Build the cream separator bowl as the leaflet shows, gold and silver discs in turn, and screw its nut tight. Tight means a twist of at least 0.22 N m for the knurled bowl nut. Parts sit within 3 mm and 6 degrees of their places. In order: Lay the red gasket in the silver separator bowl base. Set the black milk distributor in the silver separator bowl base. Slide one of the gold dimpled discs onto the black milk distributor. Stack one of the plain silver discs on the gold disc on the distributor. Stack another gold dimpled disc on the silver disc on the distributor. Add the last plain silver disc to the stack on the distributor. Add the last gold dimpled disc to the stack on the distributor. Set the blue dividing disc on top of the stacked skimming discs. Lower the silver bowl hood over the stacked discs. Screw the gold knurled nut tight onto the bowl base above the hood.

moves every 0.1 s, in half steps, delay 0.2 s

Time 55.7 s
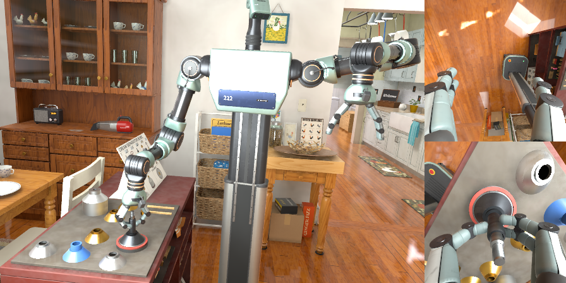C512 R436645532493600496419492441015t500482630i512514631m488514631e460577611 L614542503500600500403500523126t500575645i512426647m488426647e671477558

Rt500499500i500501500m500501500
R500496503t500498500i500502500m500502500
R500490503t500496500i500504500m500504500
R496470505t500495501i500504500m500504500
R489454513t500489501i500513500m500512500
R468458535500500497500t500490500i500513500m500513500
R446478556502500496500
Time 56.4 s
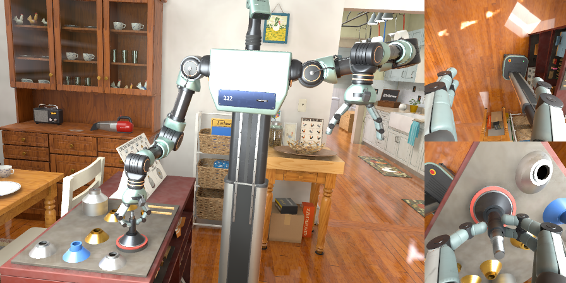C512 R435643533493600496419492441023t500478630i512518631m488518631e459577612 L614542503500600500403500523126t500575645i512426647m488426647e671477558

R430506560502500496500
R421530552502500496500
R414540525502500496500
R411542500
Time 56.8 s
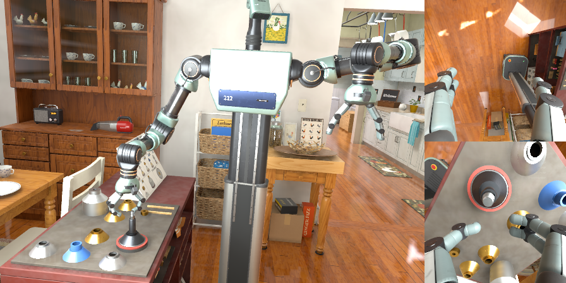C512 R426638542495600497419494441045t500468630i512530631m488530631e446570621 L614542503500600500403500523126t500575645i512426647m488426647e671477558

R420540481500500497500
R429538477
R454532484500500500500
R473528493
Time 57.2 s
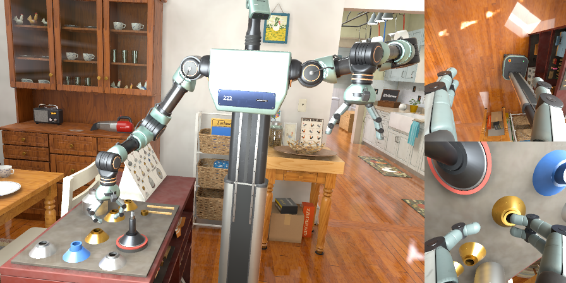C512 R407648544498600499419498441046t500468630i512531631m488531631e438567615 L614542503500600500403500523126t500575645i512426647m488426647e671477558

R490516500
hold
hold
hold
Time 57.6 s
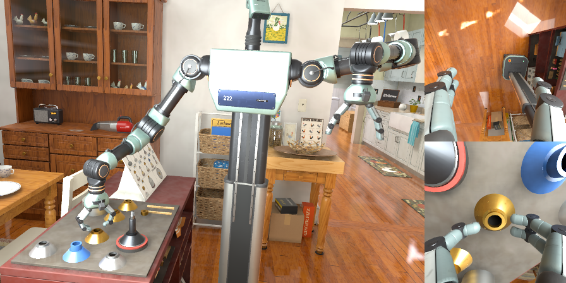C512 R400654541499600499419498441046t500468630i512531631m488531631e438567606 L614542503500600500403500523126t500575645i512426647m488426647e671477558

hold
hold
R498510501t500503500i500495500m500494500
R500520503
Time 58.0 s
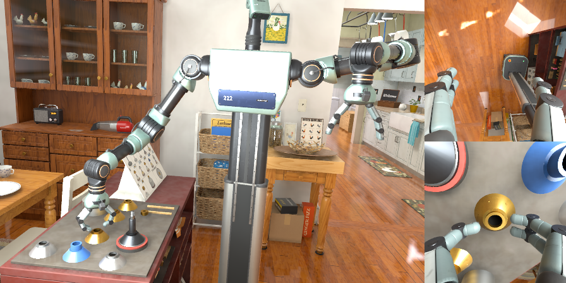C512 R400654541498600499419498441046t500468630i512531631m488531631e438567606 L614542503500600500403500523126t500575645i512426647m488426647e671477558

R501514502t500505500i500495500
R501504502t500505500i500495500m500494500
Ri500495500m500494500
Rt500503500i500495500m500494500
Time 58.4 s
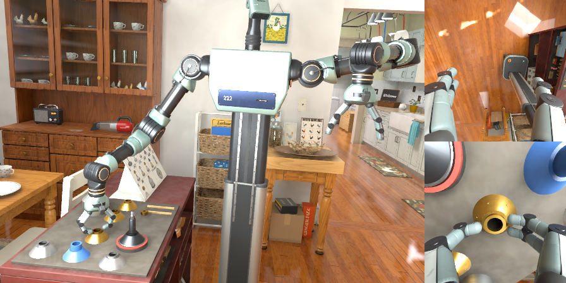C512 R400657541498600499419498441038t500471630i512526631m488526631e439567605 L614542503500600500403500523126t500575645i512426647m488426647e671477558

Rt500503500i500495500m500494500
Rt500503500i500495500m500499500
Rt500499499i500495500m500500499
Rt500501499i500499500m500498499
